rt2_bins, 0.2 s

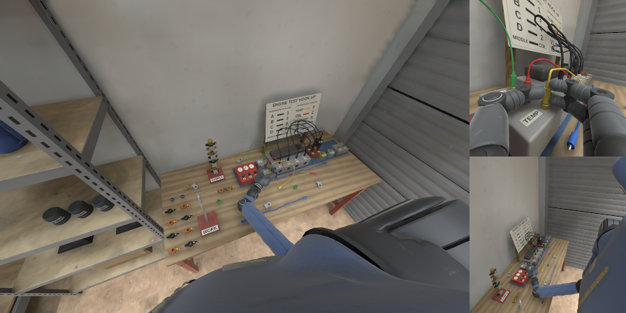R 704 -513 89, 58 -82 6, -82 -57 7, 3, tips 0 -15 159, 15 11 160, -15 12 160. Base. Camera 125 -29 1012, 62 -22 -75, -33 -94 0

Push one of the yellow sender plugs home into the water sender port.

0 128 128 129 128 128 128 255 128 128 128 128 128 128 128 128 128 128 128 128
